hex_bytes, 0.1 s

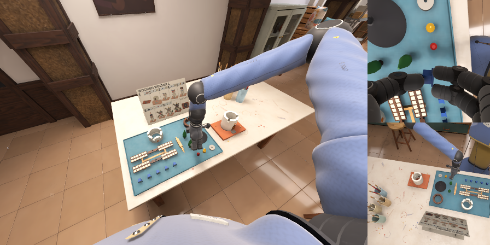R 60 642 417, 0 100 0, 21 0 -98, 11, tips 0 -18 158, 15 15 160, -15 15 160. Base. Head -3 47. Camera 785, 0 74 68, 100 0 0

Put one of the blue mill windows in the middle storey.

8F077B78881580C8C0FFF800800800800800800800800800800800800800800
